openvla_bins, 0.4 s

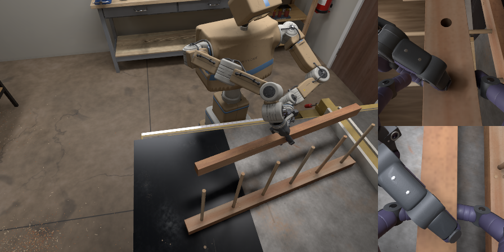R 419 47 1034, 50 41 76, 38 69 -62, 29, tips 0 -26 130, 0 19 131. L 409 44 1025, -34 71 -61, 2 66 75, 69, tips 0 43 145, 0 -43 145. Base. Camera 987, -2 -66 -75

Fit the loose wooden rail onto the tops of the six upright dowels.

128 128 128 128 128 128 29 128 128 128 128 128 128 126 116 139 128 128 128 141 128 128 128 128 128 128 128 128 128
